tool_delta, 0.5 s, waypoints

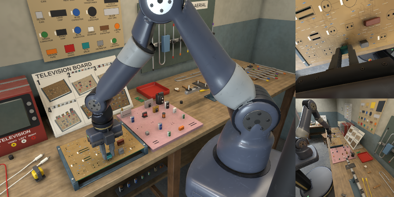R -162 518 558, 0 100 0, 82 0 57, 19. Base. Camera 564, -2 47 88, 100 4 0

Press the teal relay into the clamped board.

R500501510500500500481 B500500500
